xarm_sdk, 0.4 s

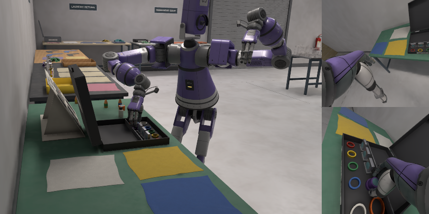R 496 -120 35, 0 0 -100, 100 8 0, 40, tips 15 19 124, 24 74 125, 6 74 124, -10 40 64. L 350 364 383, 0 0 -100, -100 0 0, 96, tips 15 12 123, 21 -106 124, 4 -106 125, -13 -107 122. Base. Camera 1854 599 556, -88 -38 -27, -41 91 3
right.set_servo_cartesian([496.0, -120.4, 35.0, -179.8, 0.1, 94.5])
right.set_gripper_position(351)
right.move_thumb(15.0, 19.2, 124.4)
right.move_index(23.7, 73.8, 125.1)
right.move_middle(6.4, 73.7, 124.4)
right.move_ring(-10.0, 40.1, 64.2)
left.set_servo_cartesian([350.3, 364.4, 382.9, 180.0, 0.0, -90.0])
left.set_gripper_position(850)
left.move_thumb(15.0, 12.0, 123.1)
left.move_index(21.1, -105.7, 124.2)
left.move_middle(4.0, -106.2, 125.3)
left.move_ring(-12.6, -106.9, 121.5)
base.move(0.0, 0.0, 0.0)

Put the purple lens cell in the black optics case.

right.set_servo_cartesian([497.2, -120.9, 41.1, -179.8, 0.1, 94.4])
right.set_gripper_position(501)
right.move_thumb(15.0, 10.2, 124.4)
right.move_index(23.7, 83.8, 125.1)
right.move_middle(5.5, 90.3, 125.2)
right.move_ring(-10.0, 40.2, 65.5)
left.set_servo_cartesian([350.7, 364.3, 382.9, 180.0, 0.0, -90.0])
base.move(0.1, -0.3, 0.0)
